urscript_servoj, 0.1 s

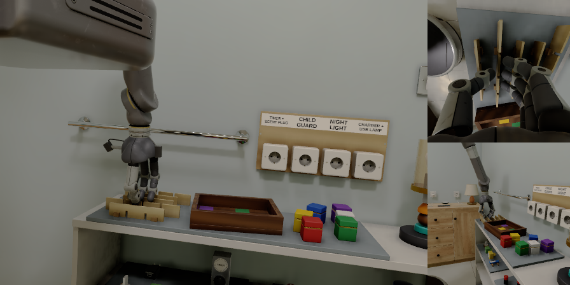R joints -30 63 -5 94 7 19 -4, 581 253 65, 10 3 -99, 96 27 11, 12, tips 0 -19 176, 30 16 178, 0 16 178, -30 16 178. Torso joints 945. Camera -190 -338 323, 90 43 -9, 43 -90 7
servoj([-0.5301, 1.1070, -0.0885, 1.6474, 0.1284, 0.3319, -0.0692])
rq_move(235)
set_thumb([0.000, -0.019, 0.176])
set_index([0.030, 0.016, 0.178])
set_middle([0.000, 0.016, 0.178])
set_ring([-0.030, 0.016, 0.178])
set_torso([0.945])

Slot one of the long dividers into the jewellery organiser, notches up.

servoj([-0.5285, 1.1329, -0.0845, 1.6316, 0.1333, 0.3168, -0.0646])
rq_move(242)
set_thumb([0.000, -0.015, 0.176])
set_index([0.030, 0.012, 0.178])
set_middle([0.000, 0.012, 0.178])
set_ring([-0.030, 0.012, 0.178])
